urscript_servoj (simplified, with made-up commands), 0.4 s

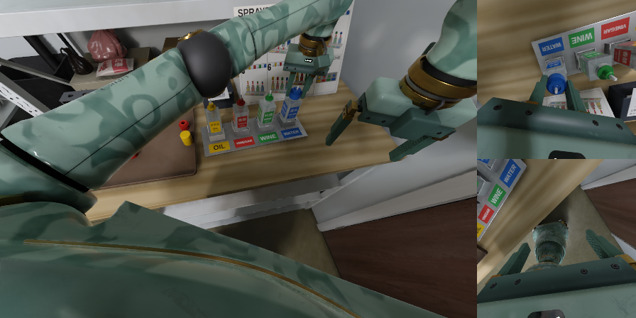R joints 120 43 -95 122 -107 109 -137, 398 -156 201, -1 0 -100, 0 -100 0, 110. L joints 96 -11 -68 33 112 -123 -92, 611 -17 136, -1 -1 -100, -7 100 0, 35. Torso joints 280. Base. Head 18 60. Camera 153 21 458, 48 15 -87, 31 -95 0
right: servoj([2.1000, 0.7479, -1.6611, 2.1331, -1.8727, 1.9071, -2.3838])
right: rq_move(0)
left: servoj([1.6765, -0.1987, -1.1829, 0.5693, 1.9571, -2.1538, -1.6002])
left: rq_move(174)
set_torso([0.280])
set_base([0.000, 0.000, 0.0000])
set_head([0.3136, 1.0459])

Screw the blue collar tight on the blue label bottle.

right: servoj([2.1005, 0.7495, -1.6609, 2.1338, -1.8724, 1.9071, -2.3846])
left: servoj([1.6650, -0.2006, -1.1444, 0.5745, 1.9253, -2.1636, -2.4122])
left: rq_move(194)
